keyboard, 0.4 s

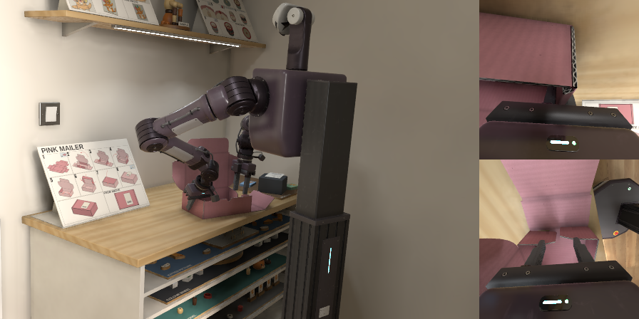R 36 489 1999, -7 100 -4, 61 1 -79, 56. L -160 541 1873, -35 82 45, -78 1 -62, 10. Base. Camera 569, 1 18 98, 100 -7 0

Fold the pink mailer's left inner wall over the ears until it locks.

L> d1 f5 x1
